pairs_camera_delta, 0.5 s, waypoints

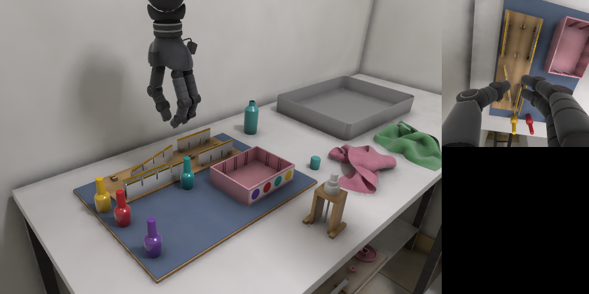R -111 -75 830, -1 89 46, 77 30 -57, 20, tips 0 -21 177, 15 20 178, -15 22 178. Camera 486, 3 -88 -48

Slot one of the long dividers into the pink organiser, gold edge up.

position x=-39 y=+59 z=+22 rotation rx=-0.6 ry=-8.3 rz=-5.7 grip=-7 thumb thumb_x=+0 thumb_y=+6 thumb_z=-2 index index_x=+0 index_y=-6 index_z=-2 middle middle_x=+0 middle_y=-6 middle_z=-1
